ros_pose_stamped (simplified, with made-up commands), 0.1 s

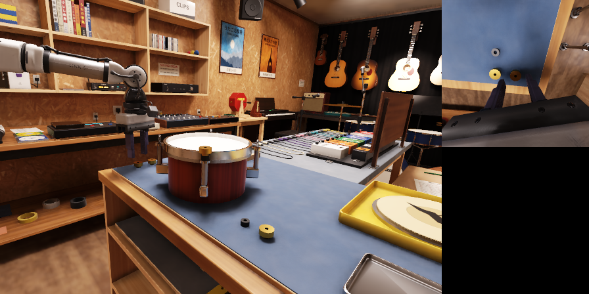R 726 242 61, 1 -1 -100, -95 -31 0, 42. Base. Camera 394 -431 263, 70 67 -24, 70 -71 5
pose: {position: {x: 0.7259, y: 0.2420, z: 0.0613}, orientation: {x: 0.808, y: -0.589, z: 0.005, w: 0.003}}
gripper: {position: 0.0425}
base: {forward: 0.0000, left: 0.0000, turn_left: 0.000}

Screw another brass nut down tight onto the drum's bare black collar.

pose: {position: {x: 0.7259, y: 0.2420, z: 0.0533}, orientation: {x: 0.808, y: -0.589, z: 0.005, w: 0.002}}
base: {forward: -0.0001, left: 0.0000, turn_left: 0.000}
